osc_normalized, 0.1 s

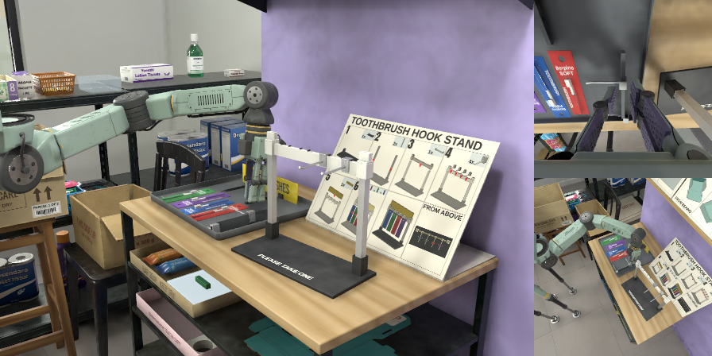R 765 -122 923, -14 -6 -99, 16 -99 4, 23. Base. Camera 221 -1261 1350, 44 85 -29, 89 -46 0

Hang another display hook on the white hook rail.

[-0.004, -0.002, -0.027, 0.003, -0.009, 0.027, 0.61, 0.000, 0.000, 0.000]
